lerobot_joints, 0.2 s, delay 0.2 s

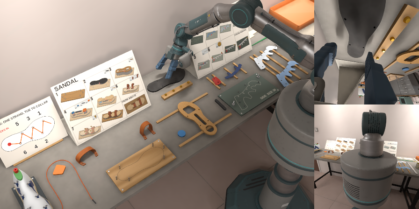R joints -33 70 65 -142 -51 79, 553 475 72, -25 41 -88, -94 -32 11, 73. Torso joints 301. Base. Camera -701 938 1354, 63 -20 -75, -31 -95 0
{"j1.pos": -32.6, "j2.pos": 70.0, "j3.pos": 64.7, "j4.pos": -141.8, "j5.pos": -50.9, "j6.pos": 79.1, "grip.pos": 81, "t1.pos": 300.7, "forward.pos": 0.0, "left.pos": 0.0, "turn_left.pos": 0.0}

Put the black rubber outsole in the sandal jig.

{"j1.pos": -32.7, "j2.pos": 70.5, "j3.pos": 64.4, "j4.pos": -141.7, "j5.pos": -50.8, "j6.pos": 79.1, "grip.pos": 81, "t1.pos": 300.7, "forward.pos": 0.0, "left.pos": 0.0, "turn_left.pos": 0.0}
